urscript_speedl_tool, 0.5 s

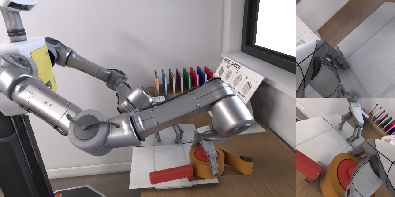R 138 457 562, 0 100 0, -22 0 98, 102, tips 9 -7 133, 26 112 134, 7 111 135, -11 109 131. L 39 537 810, 1 100 0, -99 1 14, 60, tips 13 -13 134, 23 -87 135, 6 -93 135, -11 -94 131. Base. Camera 1365, -3 38 92, 100 9 0

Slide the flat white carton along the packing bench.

speedl(in_tool([-0.001, -0.001, 0.001, 0.00, 0.00, 0.00]), a=5) # right
rq_move(42) # right
set_thumb([-0.002, 0.000, 0.000]) # right
set_index([0.000, 0.000, 0.000]) # right
set_middle([0.000, 0.000, 0.000]) # right
set_ring([0.000, 0.000, 0.000]) # right
speedl(in_tool([-0.009, -0.001, -0.068, 0.00, 0.00, 0.00]), a=5) # left
rq_move(91) # left
set_thumb([0.000, 0.004, 0.000]) # left
set_index([0.000, 0.000, 0.000]) # left
set_middle([0.000, 0.000, 0.000]) # left
set_ring([0.000, 0.003, 0.000]) # left
set_base([0.000, 0.000, 0.000])
